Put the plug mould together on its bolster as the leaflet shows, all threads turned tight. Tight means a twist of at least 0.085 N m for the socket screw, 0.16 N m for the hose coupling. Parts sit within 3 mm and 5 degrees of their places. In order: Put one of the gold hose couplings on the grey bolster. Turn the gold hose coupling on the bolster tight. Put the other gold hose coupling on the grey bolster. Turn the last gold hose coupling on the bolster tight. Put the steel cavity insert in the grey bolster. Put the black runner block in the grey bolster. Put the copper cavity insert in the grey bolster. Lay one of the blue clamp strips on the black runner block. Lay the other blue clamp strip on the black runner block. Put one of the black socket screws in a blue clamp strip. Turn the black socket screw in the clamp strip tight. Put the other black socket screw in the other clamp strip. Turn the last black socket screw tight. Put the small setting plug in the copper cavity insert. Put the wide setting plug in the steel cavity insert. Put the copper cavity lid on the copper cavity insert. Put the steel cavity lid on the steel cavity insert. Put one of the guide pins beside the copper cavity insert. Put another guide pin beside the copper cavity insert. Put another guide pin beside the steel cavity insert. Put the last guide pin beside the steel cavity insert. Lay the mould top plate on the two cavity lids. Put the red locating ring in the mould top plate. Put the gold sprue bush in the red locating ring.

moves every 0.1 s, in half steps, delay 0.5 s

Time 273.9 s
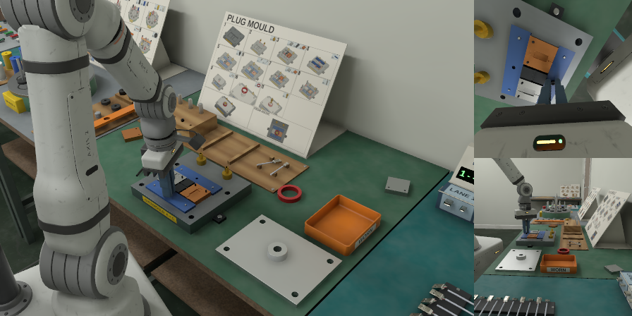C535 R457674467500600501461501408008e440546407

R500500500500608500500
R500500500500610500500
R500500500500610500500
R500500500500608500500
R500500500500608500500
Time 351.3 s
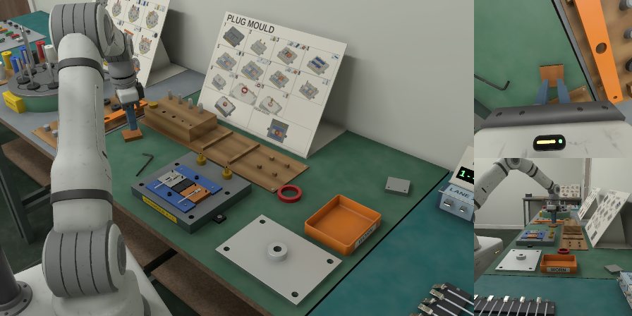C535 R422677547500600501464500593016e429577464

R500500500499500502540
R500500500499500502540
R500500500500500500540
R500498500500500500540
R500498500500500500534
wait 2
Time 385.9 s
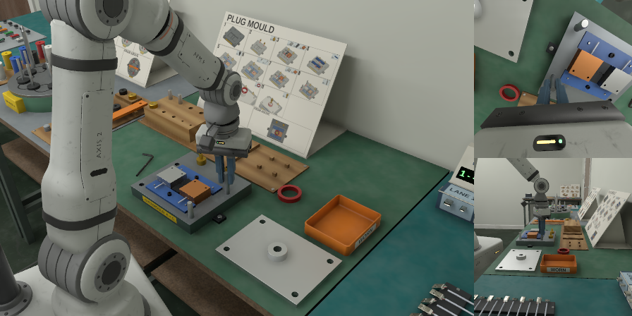C535 R490669470500600500403500525011e451548412

R500510500
hold
hold
R500502500500500500516
hold
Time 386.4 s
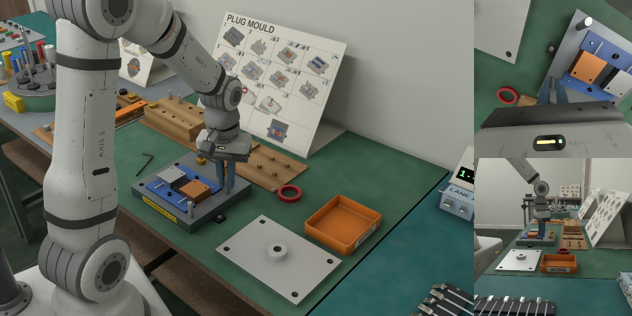C535 R490672470500600501403500525011e452549414

hold
R500500500
hold
hold
R500496500
R500482500
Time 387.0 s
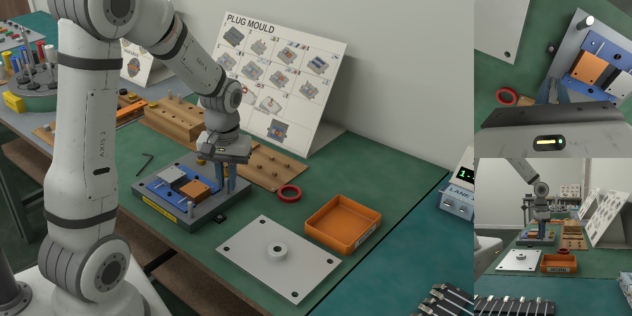C535 R490673470500600501403500525019e453549414

R499464502
R498448509
R493442525
R480450561
R468464597
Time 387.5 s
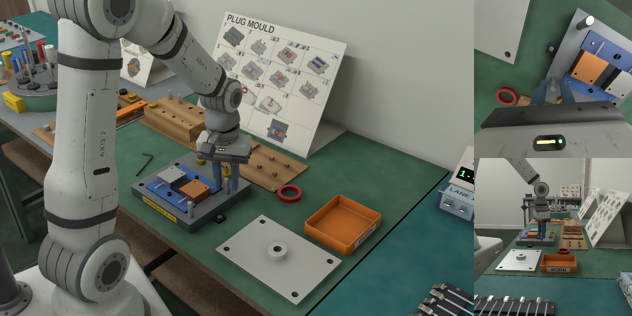C535 R490672470500600501403500525027e452549414

R460484619
R457496626
R456500628
R456500628
R457502626
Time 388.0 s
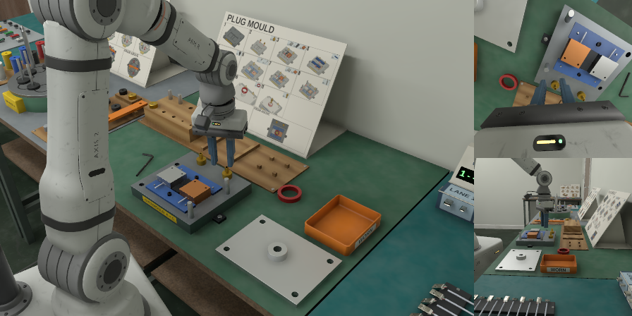C535 R487660478500600501403500525027e449548411

R457502629
R457502629
R457502629
R457502629
R457502629
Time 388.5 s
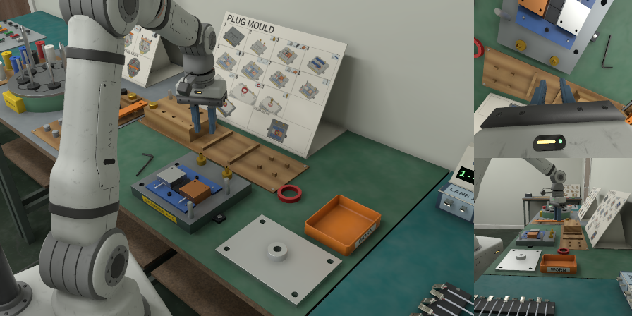C535 R474658514500600500403500525027e450557435

R457502626
R459504620
R465514607
R475526584
R485538549
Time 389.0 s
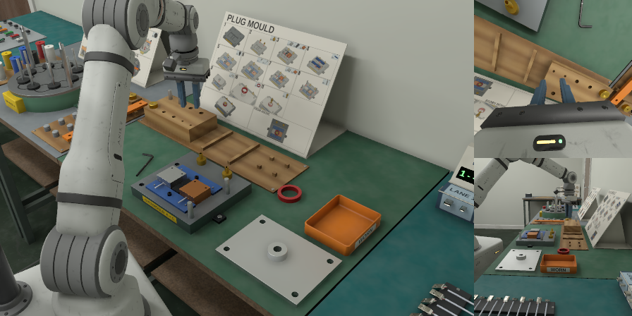C535 R463658544500600500403500525027e448569455

R495546519
R500542503
R501536498
R501520498
hold
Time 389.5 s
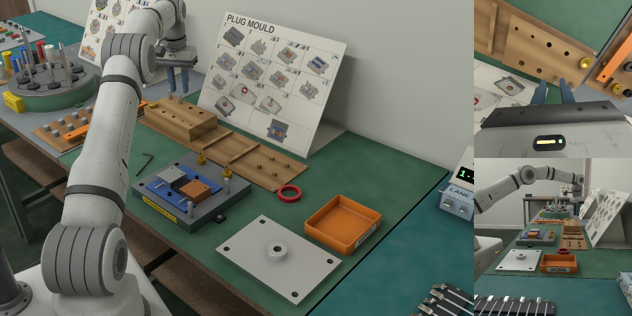C535 R454662571500600500403500525027e445597477

R500498500
hold
hold
hold
hold
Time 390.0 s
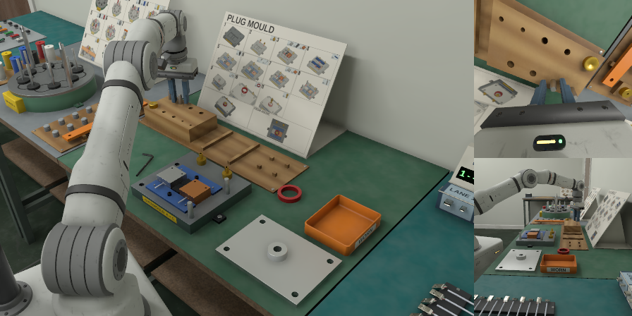C535 R454670572499600500403499525027e445601479

R498500499
hold
hold
hold
R500500500500500500473
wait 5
R500490500
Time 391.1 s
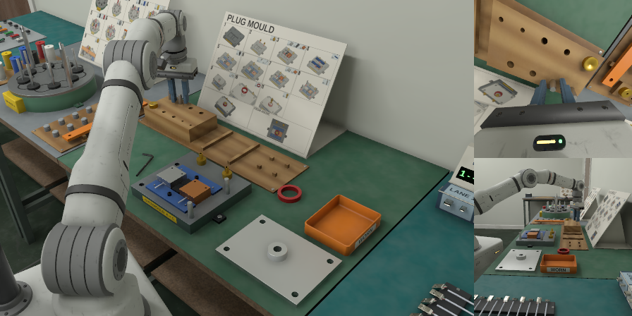C535 R454670571499600501403499525027e445601479

R500472500
R501454496
R499444489
R494450465
R487466429
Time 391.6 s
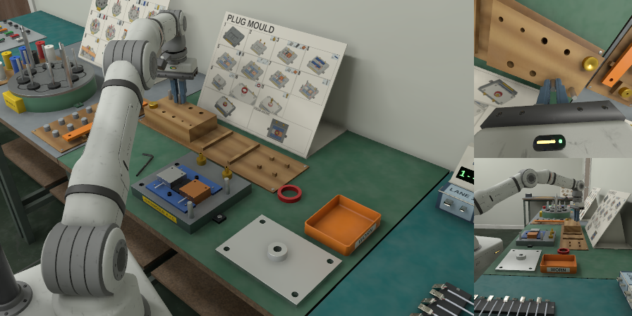C535 R454670571499600500403499525011e445601479

R482480400
R478490382
R476496372
R475500366
R476500365
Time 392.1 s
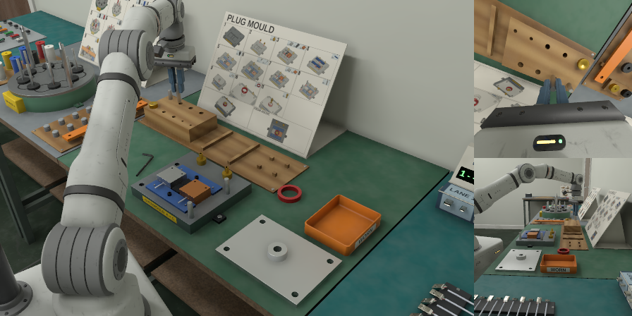C535 R453659567499600501403499525011e445595476

R478500366
R478500366
R477500368
R477500368
R475502369
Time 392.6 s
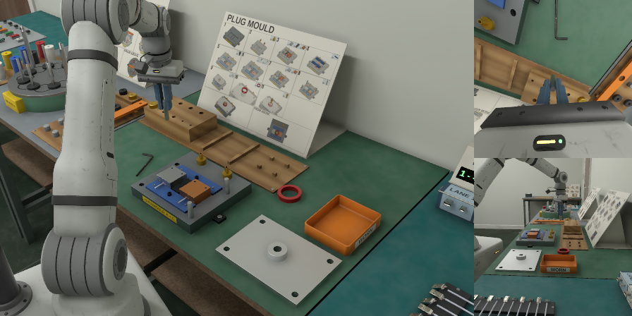C535 R448658535500600501403499525011e441566451

R478510376
R482524400
R488534427
R494536462
R497528485
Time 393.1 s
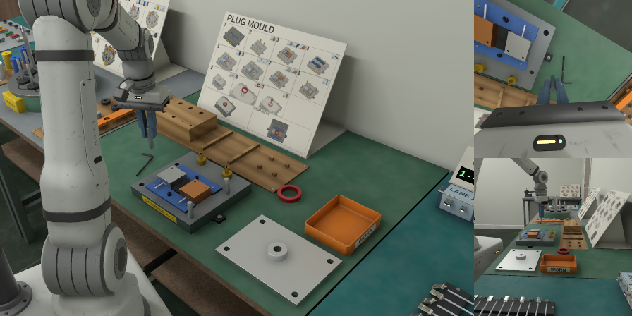C535 R441658497500600501403499525011e437549419

R500516497
R500504500
hold
hold
R498504499
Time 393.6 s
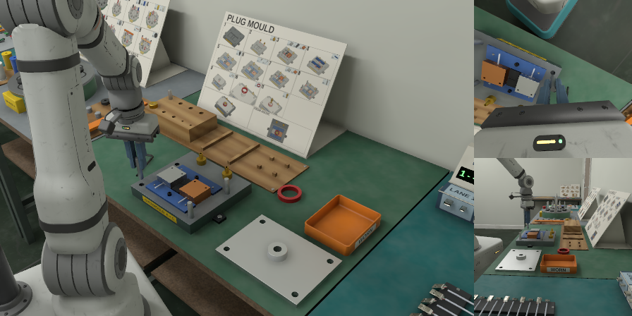C535 R439665481500600501403499525011e436546409

R498510496
R498512496
R500510500
R500506500
hold
hold
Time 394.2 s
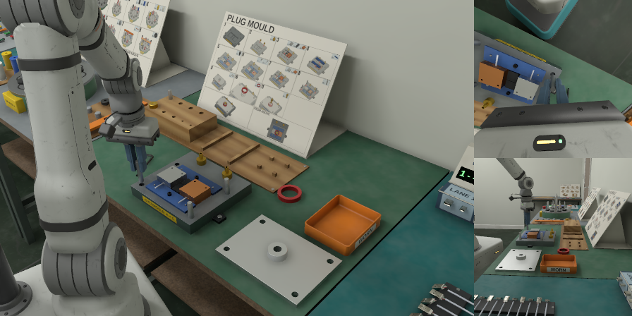C535 R439666480500600501403500525011e436547410

hold
R500508500
R500518500
R500522500
R499518502
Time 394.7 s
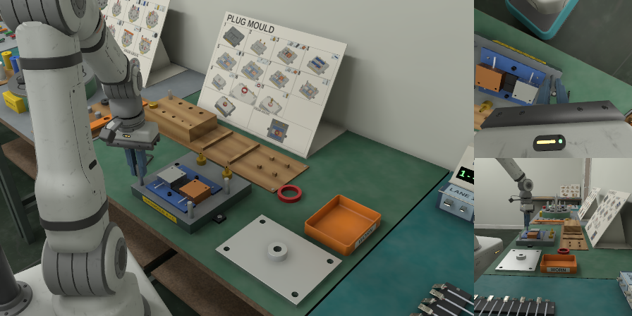C535 R438669480500600500403500525011e436547412

hold
hold
hold
R500500500500500500516
hold
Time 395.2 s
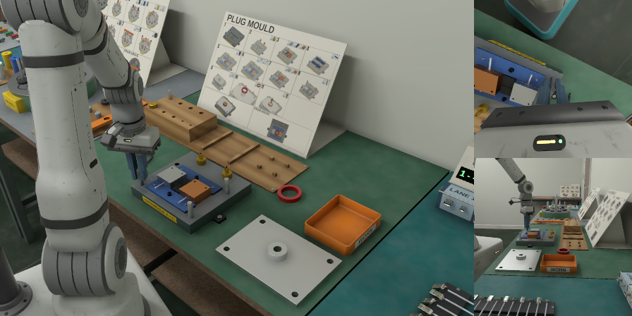C535 R439672480500600500403500525011e436547414

hold
hold
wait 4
R500492500
R500476500
R500458503
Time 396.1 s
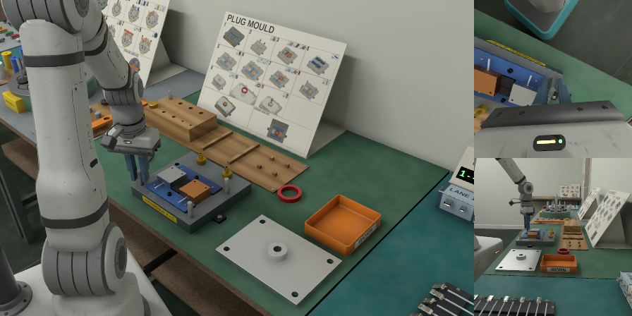C535 R439673480500600500403500525022e436548415

R501446508
R503446535503500500500
R506454573504500498500
R509472606504500498500
R509486621506500499500
